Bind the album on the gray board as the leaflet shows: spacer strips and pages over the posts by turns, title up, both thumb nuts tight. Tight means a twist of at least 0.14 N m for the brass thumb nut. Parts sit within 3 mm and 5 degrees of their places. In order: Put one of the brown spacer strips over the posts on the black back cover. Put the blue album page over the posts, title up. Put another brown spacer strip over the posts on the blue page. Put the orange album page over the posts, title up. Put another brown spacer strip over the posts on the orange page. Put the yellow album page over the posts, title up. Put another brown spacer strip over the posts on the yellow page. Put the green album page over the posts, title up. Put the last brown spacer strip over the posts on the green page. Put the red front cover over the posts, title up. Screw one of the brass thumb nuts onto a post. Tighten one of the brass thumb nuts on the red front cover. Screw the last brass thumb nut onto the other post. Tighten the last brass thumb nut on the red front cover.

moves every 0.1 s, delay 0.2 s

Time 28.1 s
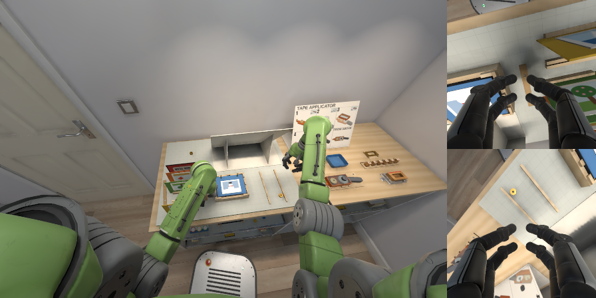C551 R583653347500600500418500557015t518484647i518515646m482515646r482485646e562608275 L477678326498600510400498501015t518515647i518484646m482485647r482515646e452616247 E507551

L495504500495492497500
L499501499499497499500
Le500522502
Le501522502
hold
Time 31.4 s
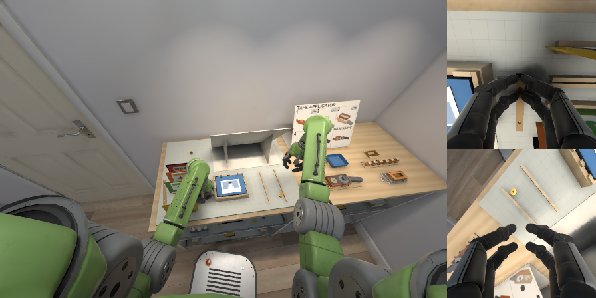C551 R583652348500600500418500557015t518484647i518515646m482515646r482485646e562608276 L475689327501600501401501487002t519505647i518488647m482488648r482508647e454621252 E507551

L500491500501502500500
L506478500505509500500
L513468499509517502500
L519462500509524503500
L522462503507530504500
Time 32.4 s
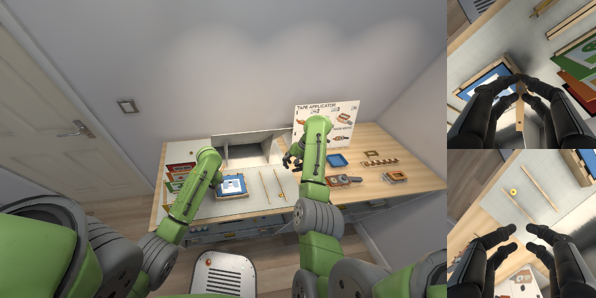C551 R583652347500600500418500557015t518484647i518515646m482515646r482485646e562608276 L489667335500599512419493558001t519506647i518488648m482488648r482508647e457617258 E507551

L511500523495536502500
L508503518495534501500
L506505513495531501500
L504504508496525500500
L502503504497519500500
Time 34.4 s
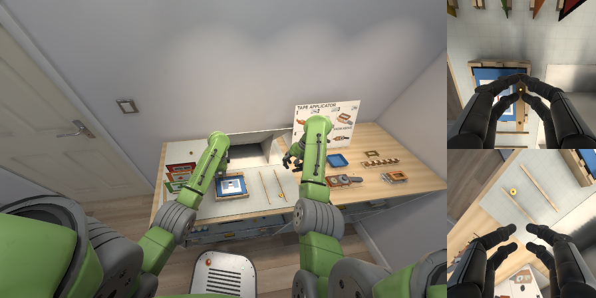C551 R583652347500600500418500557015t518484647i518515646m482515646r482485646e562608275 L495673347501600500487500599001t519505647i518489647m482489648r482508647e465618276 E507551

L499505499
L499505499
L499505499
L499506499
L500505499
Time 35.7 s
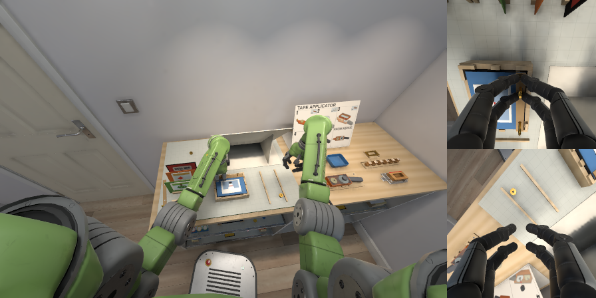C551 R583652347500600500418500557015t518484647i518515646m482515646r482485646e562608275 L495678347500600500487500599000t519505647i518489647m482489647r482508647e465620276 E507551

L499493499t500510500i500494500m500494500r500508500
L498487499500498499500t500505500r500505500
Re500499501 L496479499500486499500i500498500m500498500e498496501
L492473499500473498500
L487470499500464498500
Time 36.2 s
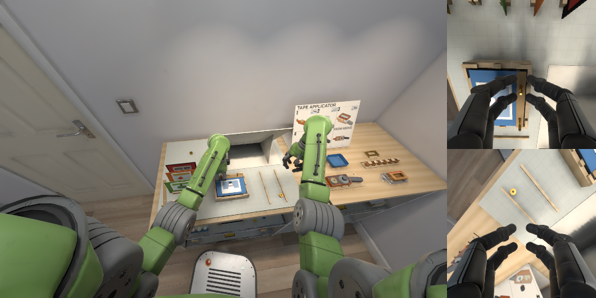C551 R583652347500600500418500557015t518484647i518515646m482515646r482485646e562608275 L495674347501600500484500599015t519516646i518484646m482484647r482515646e464618276 E507551

L483472499499460498500
L480476499499458498500
L478481499498457497500
L475486499498457498500
L473489500497458498500
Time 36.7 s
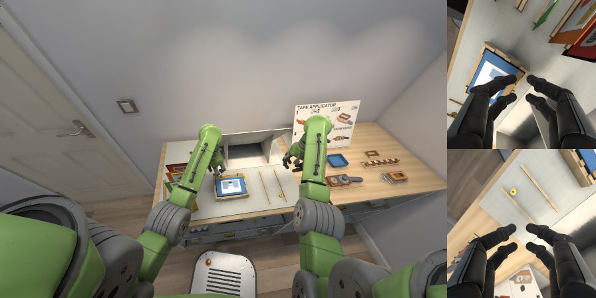C551 R583652347500600500418500557015t518484647i518515646m482515646r482485646e562607275 L487660347505600502425502566015t519516646i518484646m482484646r482515646e460611273 E507551

L471492500497458498500
L470495499497458499500
L470497499496458500500
L469497499496458500500
L469498500496458500500
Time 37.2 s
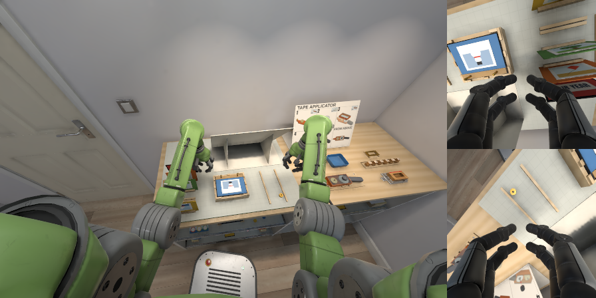C551 R583652347500600500418500557015t518484647i518515646m482515646r482485646e562607275 L473656347507600501400507494015t519516646i518484646m482484646r482515646e456607271 E507551

L469499500496458501500
L470500500495458502500
L471500499495458502500
L474501499496458503500
L476501499497458504500
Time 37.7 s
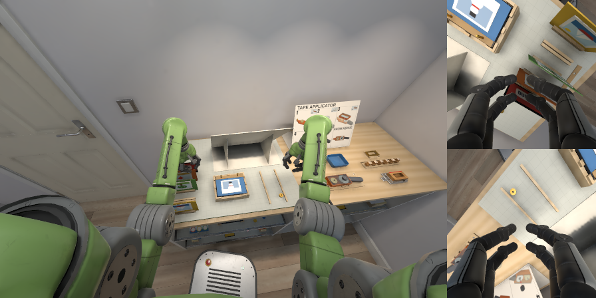C551 R583652347500600500418500557015t518484647i518515646m482515646r482485646e562607275 L457655347506600498433503425015t519516646i518484646m482484646r482515646e452606273 E507551

L480501500497460504500
L484502499497464504500
L489502499498471504500
L493501499499479503500
L497500499500488501500
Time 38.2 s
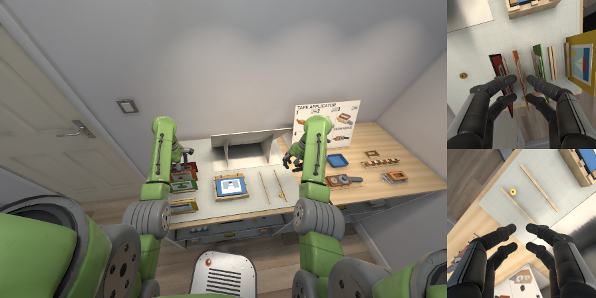C551 R583652347500600500418500557015t518484647i518515646m482515646r482485646e562607275 L446656347502600495499495400015t519516646i518484646m482484646r482515646e450605275 E507551

hold
hold
hold
hold
L501507499500501501500
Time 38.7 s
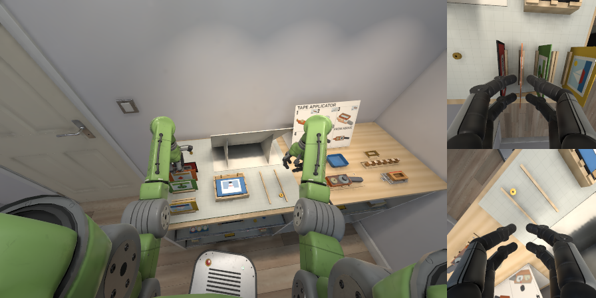C551 R583652347500600500418500557015t518484647i518515646m482515646r482485646e562607275 L445657348501600495514495401015t519516646i518484646m482484646r482515646e450605275 E507551

L501514498
L501518498
L500518499
L500514499
L500508499
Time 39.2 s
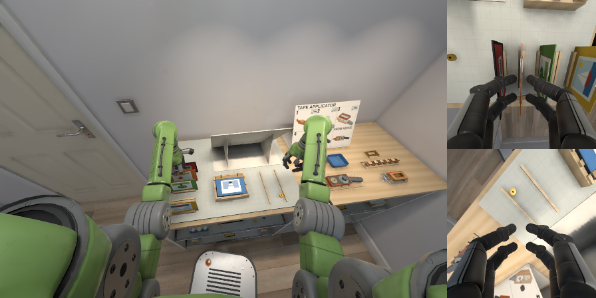C551 R583652347500600500418500557015t518484647i518515646m482515646r482485646e562607275 L445664347501600494513494401015t519516646i518484646m482484646r482515646e450609274 E507551

hold
hold
hold
Lt500495500i500504500m500505500r500496500
hold
Lt500495500i500504500
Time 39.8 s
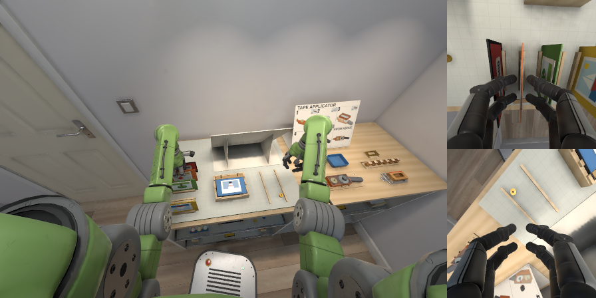C551 R583652347500600500418500557015t518484647i518515646m482515646r482485646e562607275 L445666347500600495513495401014t519515647i518485646m482485646r482515646e450610274 E507551

Lt500495500i500504500m500505500r500496500
Lt500495500i500504500m500505500r500496500
Lt500495500i500504500m500505500
Lt500501500i500504500m500502500r500496500
Li500505500m500500499r500496500
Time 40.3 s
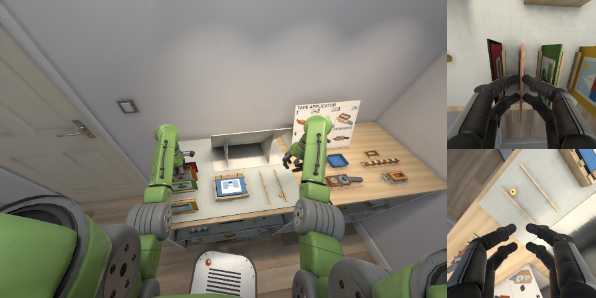C551 R583652347500600500418500557015t518484647i518515646m482515646r482485646e562607275 L445666347500600495513495401001t519508647i518491646m482491647r482509646e450610274 E507551

Li500499500m500500499r500496500
Lt500490496i500511495m500513495r500490495
Lt500481492i500522488m500524488r500479488
Lt500476487i500531480m500532480r500470480
Li500530481r500471481
Lt500479488r500472482
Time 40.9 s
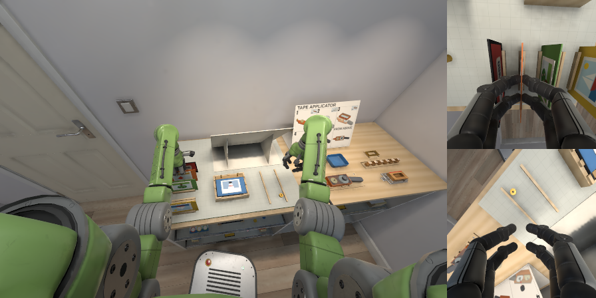C551 R583652347500600500418500557015t518484647i518515646m482515646r482485646e562607275 L445666347501600495513495401000t519505646i518494646m482494646r482506645e450610274 E507551

Lm500530481
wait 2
L500495499
L500489499e500498502
L500480499e500497503
L500475499500502501500e501495504
L502475498500507506500
L505478497500513512500
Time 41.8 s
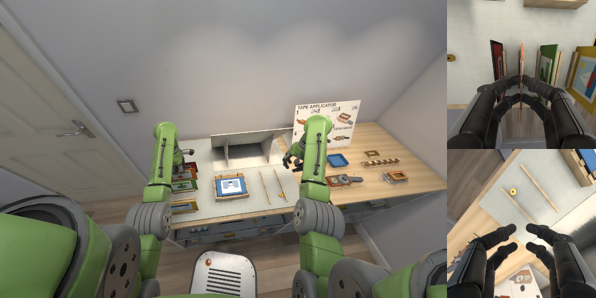C551 R583652347500600500418500557015t518484647i518515646m482515646r482485646e562607275 L445660347500600495513495401000t519505646i518494646m482494646r482506645e451608274 E507551

L507480496499517516500
L507479496499519518500
L507479496500519519500
L507481495500519519500
L507482494499519519500
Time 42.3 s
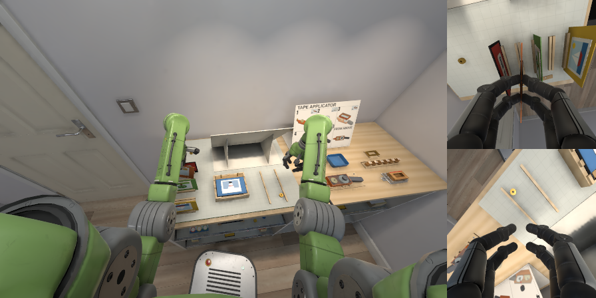C551 R583652347500600500418500557015t518484647i518515646m482515646r482485646e562607275 L447648346475597498487494401000t519505646i518494646m482494646r482506645e456607273 E507551

L506484494499519519500
L507485494499519519500
L507487493499518520500
L508488492499518520500
L508490492499518520500
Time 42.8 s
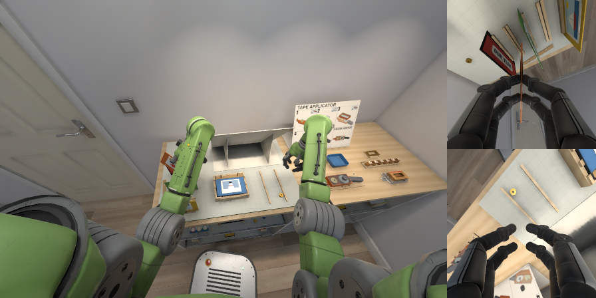C551 R583652347500600500418500557015t518484647i518515646m482515646r482485646e562607275 L450639344444582512457483411000t519505646i518494646m482494646r482506645e460613267 E507551

L508491492499518520500
L508493491498518520500
L509495491498518520500t500479487i500529482r500473483
L511497491498518520500
L512499490498518520500
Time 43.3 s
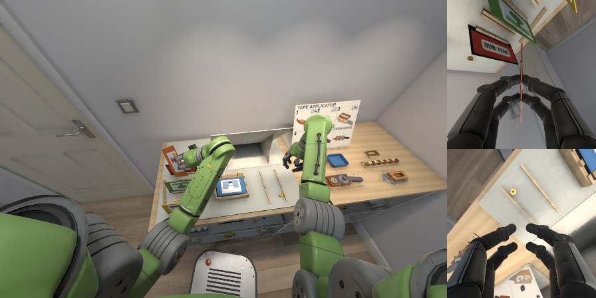C551 R583652347500600500418500557015t518484647i518515646m482515646r482485646e562607275 L454634341426559532440462430000t519505646i518494646m482494646r482506645e460621258 E507551

L513501490498518520500
L515504490498518520500
L518507489498518521500
L521510489498518520500
L523514489497518520500
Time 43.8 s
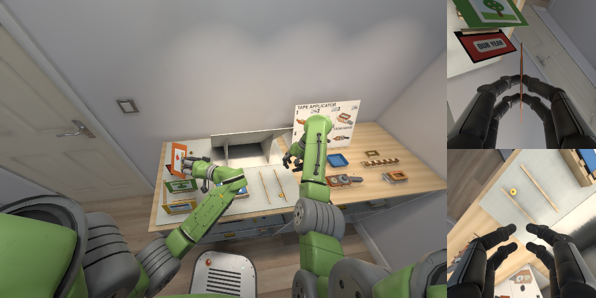C551 R583652347500600500418500557015t518484647i518515646m482515646r482485646e562607275 L462633337424532556439437453000t519505646i518493646m482494646r482506645e454626248 E507551

L526518488497518520500
L529522488497518520500
L534526488496518519500
L537530487495518519500m500531480
L539533488495518518500
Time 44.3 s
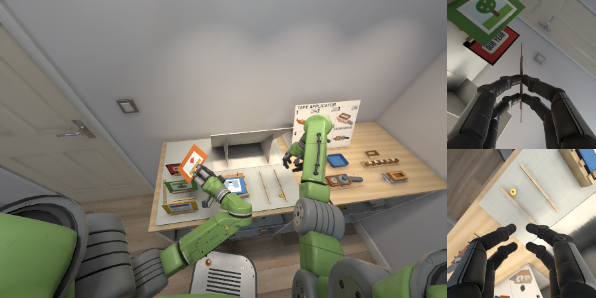C551 R583652347500600500418500557015t518484647i518515646m482515646r482485646e562607275 L476642332439510578455414475000t519505646i518493646m482494646r482506645e448628245 E507551

L540534488494517516500
L540534489494517515500
L539534489493517515500
L535531490492517514500
L530526491492516513500
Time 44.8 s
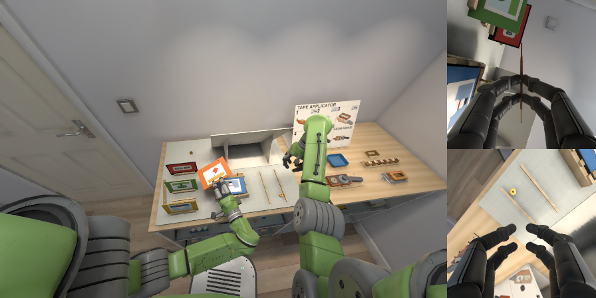C551 R583652347500600500418500557015t518484647i518515646m482515646r482485646e562607275 L498659327464503593480402495000t519505646i518493646m482494646r482506645e452632247 E507551

Re500499501 L520518494494514510500e495504499
L512510496495511507500
L505504498
L501500499499502501500
hold
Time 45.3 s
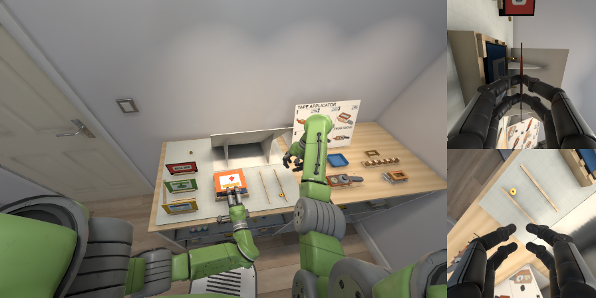C551 R583651347500600500418500557015t518484647i518515646m482515646r482485646e562606275 L511669324486508599500400508000t519505646i518493646m482494646r482506645e451633247 E507551

L499499499
L499500499
L499502500500500500500r500473484
L499504500500500501500
L499504500
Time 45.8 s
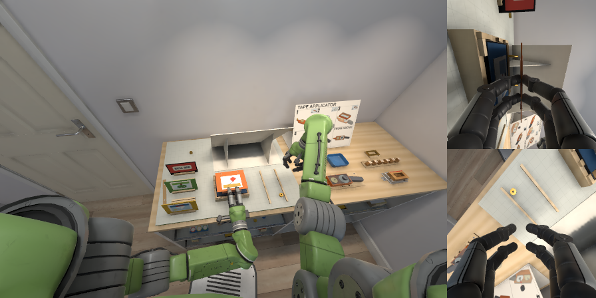C551 R583651347500600500418500557015t518484647i518515646m482515646r482485646e562607275 L511669324487509599500400509000t519505646i518493646m482494646r482506645e450633247 E507551

L499503499
L499503499
L499503499
L499503499
L499503500499500500500
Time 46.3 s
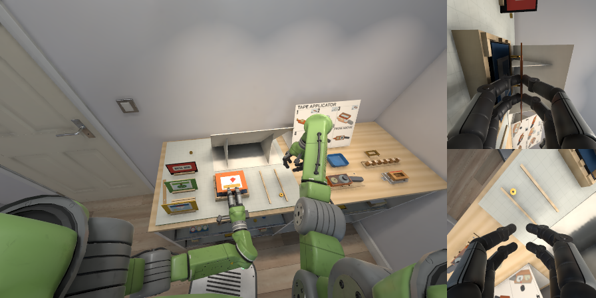C551 R583651347500600500418500557015t518484647i518515646m482515646r482485646e562607275 L511672324487509599501400509000t519505646i518493646m482494646r482506646e451633247 E507551

L499500501492500499500
L499497501487500498500
L499500500490500498500
L500506499m500531479r500474485
hold
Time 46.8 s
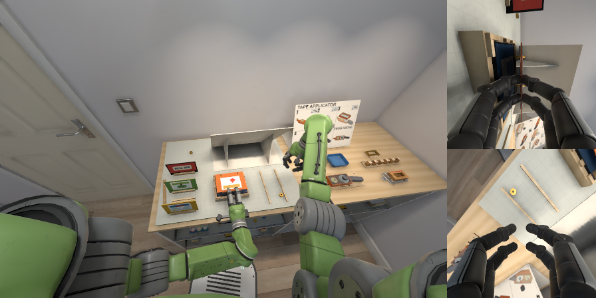C551 R583651347500600500418500557015t518484647i518515646m482515646r482485646e562607275 L511672325487521597499402521000t519505646i518493646m482494646r482506646e449631247 E507551

L500502499
hold
hold
L499498499t500484491i500522488m500524486r500479489
L499497499t500494497i500508497m500509496r500493497
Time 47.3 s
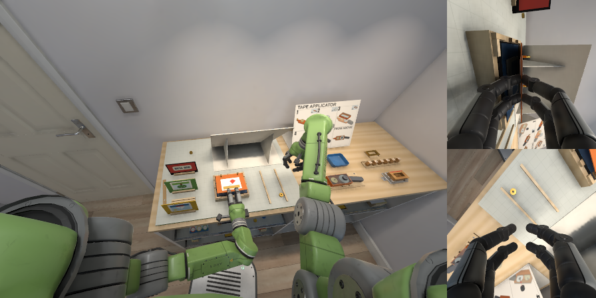C551 R583651347500600500418500557015t518484647i518515646m482515646r482485646e562607275 L511674324487522597499402522000t519505646i518493646m482494646r482506646e449631247 E507551

L499496499t500501500i500499500m500499500r500501500
L500497499499500500500t500501500i500499500m500499500r500501500
L500498496494500500500t500501500i500498500m500498500r500501500
L500500493489500499500t500502499i500498499m500498499r500502499
L501500490486500498500t500506500i500495500m500495500r500505500
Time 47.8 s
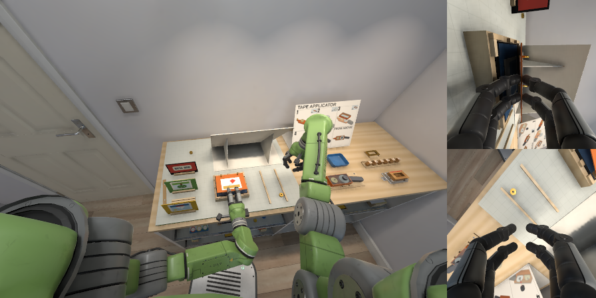C551 R583651347500600500418500557015t518484647i518515646m482515646r482485646e562607275 L511673324487525596499403526001t519508646i518491647m482492646r482509646e449631246 E507551

L501499489485500498500t500507500i500494500m500494500r500506500
L501497486483500498500m500494501
L500495485482498496500
L492492496484489490500
L483489510487478486500
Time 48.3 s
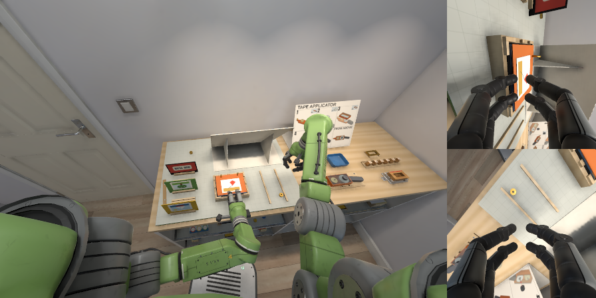C551 R583651347500600500418500557015t518484647i518515646m482515646r482485646e562607275 L511673318489552584495415552014t519515646i518485646m482485647r482515646e445626246 E507551

L474484523489473484500
L470479531490474484500r500501500
L466476536490476485500
L465476537491478487500
L463476537492479488500
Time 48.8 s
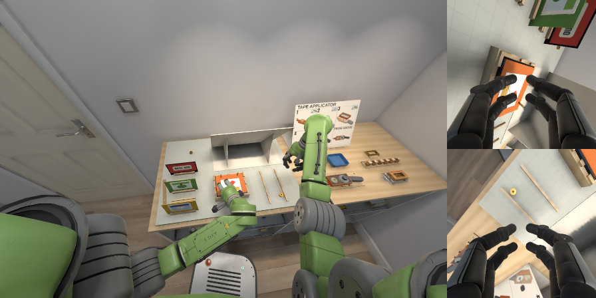C551 R583651347500600500418500557015t518484647i518515646m482515646r482485646e562607275 L498666329475574563450435557014t519515646i518484646m482485647r482515646e450621246 E507551

L461477535492480489500
L459477533492481489500
L457478530493481489500
L453481525493481490500
L449484520493481490500
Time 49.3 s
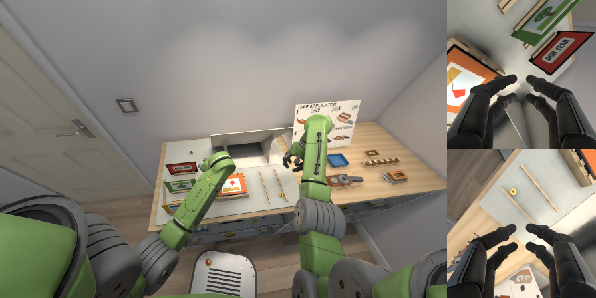C551 R583651347500600500418500557015t518484647i518515646m482515646r482485646e562607275 L477654347474587541420457541014t519515646i518484646m482485647r482516646e457616255 E507551

L446488512493481490500
L445493504493481490500
L445500495493482490500
L446506489493483491500
L448514484493484492500
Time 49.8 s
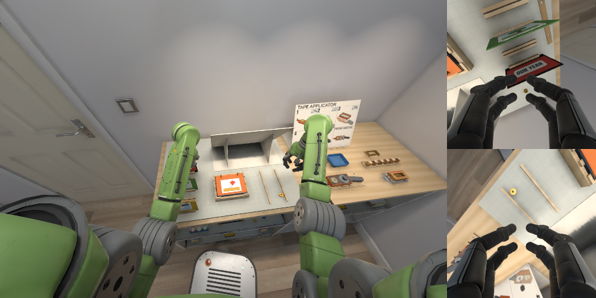C551 R583651347500600500418500557015t518484647i518515646m482515646r482485646e562607275 L450650351482596521403478515014t519515646i518484646m482485647r482516646e454610264 E507551

L452521482494484492500
L457529481494485493500
L462534483495486493500
L469538488495487494500
L476539492496488495500
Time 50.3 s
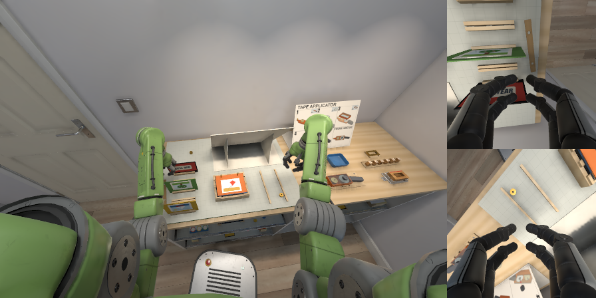C551 R583651347500600500418500557015t518484647i518515646m482515646r482485646e562607275 L426663343493600506401494489014t519515646i518484646m482485647r482516646e448612265 E507551

L484534496497491497500
L490525499498494498500
L496513500500497499500
hold
hold
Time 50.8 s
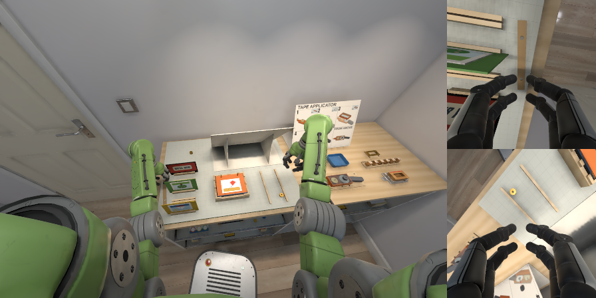C551 R583651347500600500418500557015t518484647i518515646m482515646r482485646e562607275 L418678341500600499403500474014t519515646i518484646m482485647r482516646e445616268 E507551

hold
hold
hold
L500508499e500497501
L500516498
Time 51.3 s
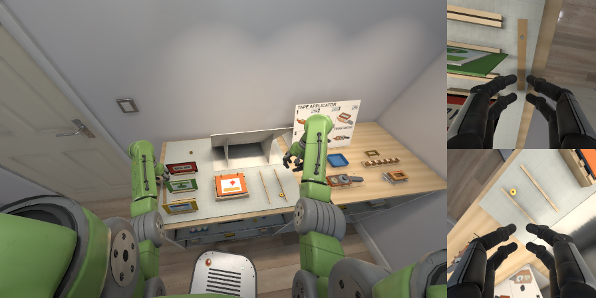C551 R583651347500600500418500557015t518484647i518515646m482515646r482485646e562607275 L418678341500600500403500474014t519515646i518484646m482485647r482516646e445616268 E507551

L501520498
L501521498
L500516499
L500509500
L500503500
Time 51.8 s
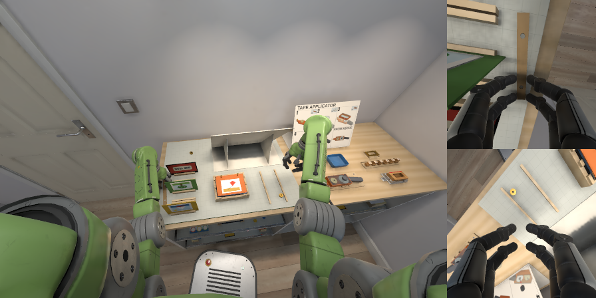C551 R583652347500600500418500557015t518484647i518515646m482515646r482485646e562607275 L418689341500600500403500474014t519515646i518484646m482485647r482516646e445619268 E507551

L500502499500499500500
hold
Lt500498500i500502500m500502500r500498500
Lt500496500i500504500m500504500r500496500
hold
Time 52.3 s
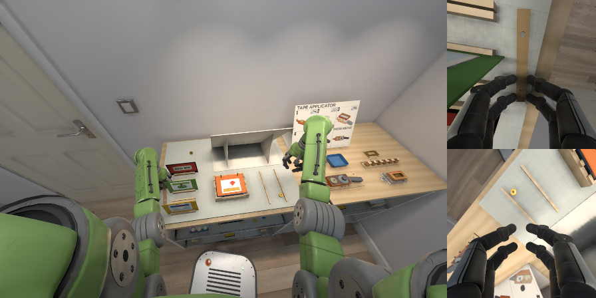C551 R583652347500600500418500557015t518484647i518515646m482515646r482485646e562607275 L418690341500600500404500474013t519515646i518485646m482485646r482516646e444619269 E507551

Lt500496500i500504500m500505500r500495500
Lt500501500i500499500m500505500r500495500
Li500499500m500505500r500498500
Lt500499499i500502499m500502499
Lt500494498i500507498m500507497r500493497
Lt500493498i500509497m500509496r500491496
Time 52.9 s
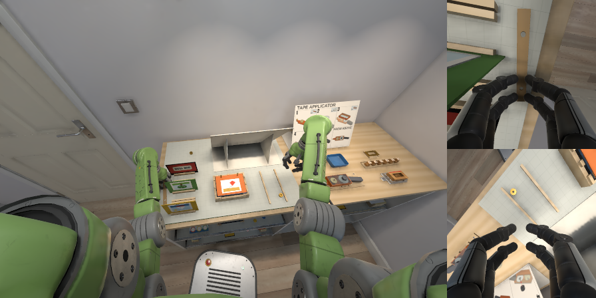C551 R583652347500600500418500557015t518484647i518515646m482515646r482485646e562607275 L418689341500600500404500474010t519513646i518487646m482487647r482512647e444619269 E507551

hold
hold
hold
hold
L500497498
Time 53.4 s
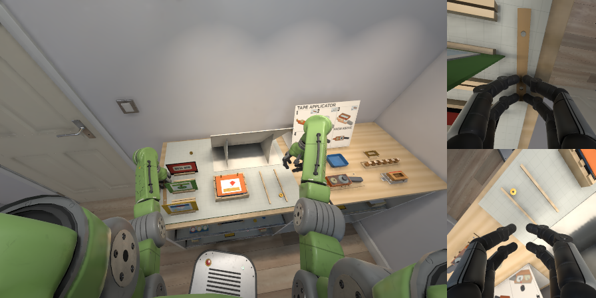C551 R583652347500600500418500557015t518484647i518515646m482515646r482485646e562607275 L418689341500600500404500474003t519508645i518489646m482489646r482510646e444619269 E507551

L500490499500501500500
L503474501501505500500
L506460500502511499500
L510450500502517499500e502490497
L513445500502521499500
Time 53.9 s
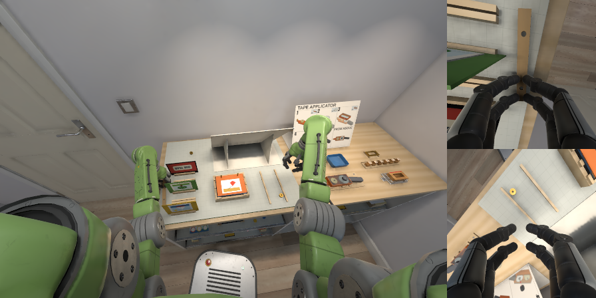C551 R583652347500600500418500557015t518484647i518515646m482515646r482485646e563607275 L419682341500600501402500478003t519508645i518490646m482489646r482511646e446616267 E507551

L517444502503524499500
L521446504503527500500
L527452506503531500500
L535457508504534500500
L544469509504536501500
